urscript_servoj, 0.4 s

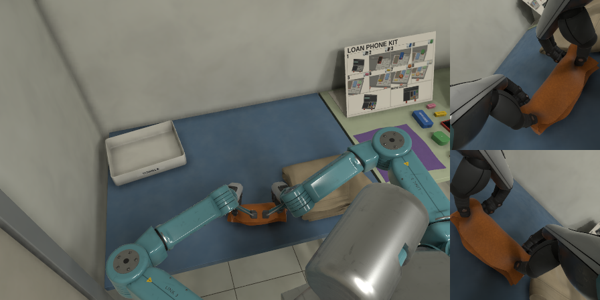R joints 111 14 -105 115 58 -91 117, 486 -22 868, 0 0 -100, 98 -22 0, 15, tips 16 31 124, 21 61 125, 4 62 125. L joints 99 43 -93 115 57 -61 52, 534 108 867, -1 0 -100, -88 48 0, 19, tips 15 -24 125, 21 -59 126, 4 -58 126. Torso joints 203. Base. Camera 3 278 1781, 64 -18 -75, -33 -94 -6
servoj([1.9418, 0.2364, -1.8355, 2.0008, 1.0132, -1.5812, 2.0403]) # right
rq_move(216) # right
set_thumb([0.016, 0.031, 0.124]) # right
set_index([0.021, 0.061, 0.125]) # right
set_middle([0.004, 0.062, 0.125]) # right
servoj([1.7336, 0.7583, -1.6215, 2.0126, 1.0015, -1.0579, 0.9034]) # left
rq_move(204) # left
set_thumb([0.015, -0.024, 0.125]) # left
set_index([0.021, -0.059, 0.126]) # left
set_middle([0.004, -0.058, 0.126]) # left
set_torso([0.203])
set_base([0.000, 0.000, 0.0000])

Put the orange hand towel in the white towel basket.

servoj([1.9550, 0.2431, -1.8200, 1.9837, 1.0309, -1.5773, 2.0106]) # right
rq_move(254) # right
set_thumb([0.016, 0.046, 0.119]) # right
set_index([0.020, 0.053, 0.122]) # right
set_middle([0.004, 0.056, 0.123]) # right
servoj([1.7480, 0.7548, -1.6109, 1.9967, 1.0210, -1.0617, 0.8841]) # left
rq_move(243) # left
set_thumb([0.016, -0.031, 0.124]) # left
set_index([0.021, -0.056, 0.125]) # left
set_middle([0.004, -0.056, 0.125]) # left
